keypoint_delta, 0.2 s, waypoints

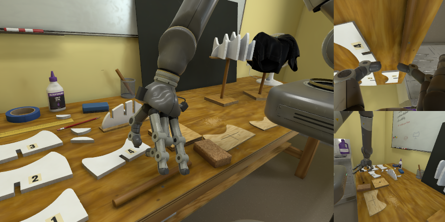R -44 285 434, -27 92 -29, 59 -8 -80, 38, tips 0 -32 158, 30 125 157, 0 29 160, -30 125 156. Camera 359, 2 37 93, 100 -6 0

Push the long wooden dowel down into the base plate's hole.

R504505474520510523529512518t500500500i500500500m500500501r500500500
